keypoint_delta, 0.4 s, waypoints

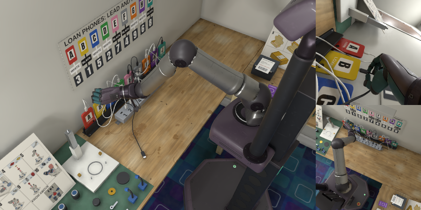R -297 988 903, -82 25 52, -57 -17 -81, 0, tips 17 34 106, 19 51 108, 6 43 74, -10 40 66, -22 39 60. Base. Camera 1168, 0 76 65, 100 0 0

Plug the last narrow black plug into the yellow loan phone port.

R501509500499501499499501499t501507497i501495496m501500495r500500495l501501495 B500500500
